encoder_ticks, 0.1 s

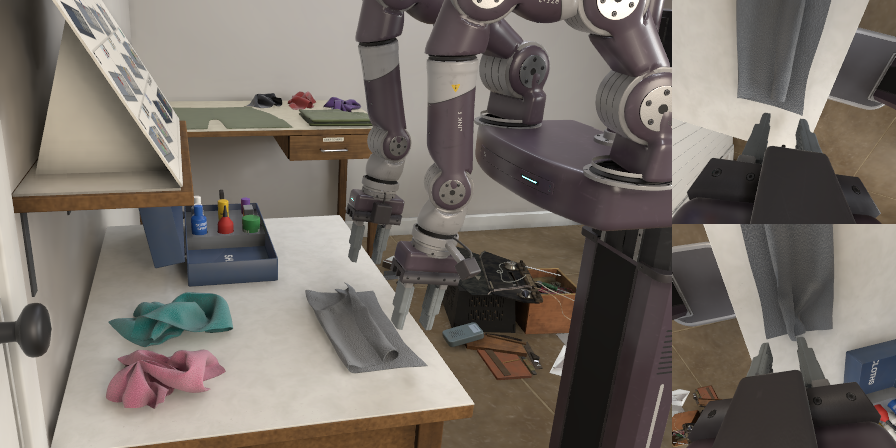R joints -10 52 8 130 0 -21 -80, 357 -133 85, 17 3 -99, 99 2 17, 37. L joints -13 31 44 108 -1 -13 -74, 351 123 84, 16 -4 -99, -99 -5 -15, 38. Torso joints 790. Base. Camera 694 976 574, -23 -91 -35, -97 23 3
1929,2645,2140,3532,2044,1811,1133,37,1903,2402,2550,3280,2041,1903,1209,38,790,0,0,2048

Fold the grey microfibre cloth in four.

1935,2680,2104,3446,2056,1929,1119,37,1911,2459,2500,3205,2010,2004,1222,37,790,0,0,2048
